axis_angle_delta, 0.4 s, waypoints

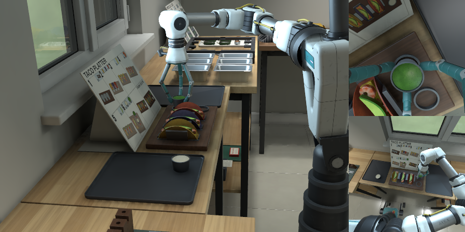R 477 -376 64, 0 0 -100, -92 -39 0, 48, tips 0 -29 200, 26 16 200, -27 16 200. Camera 384 1229 614, 6 -93 -36, -100 -5 -4

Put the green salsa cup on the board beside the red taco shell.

position: 0.1 0.0 -1.3; rotation: -0.47 -0.87 0.16 0.3; gripper: 3.3; thumb: 0.0 0.5 -0.1; index: -0.5 -0.4 -0.1; middle: 0.5 -0.3 -0.1
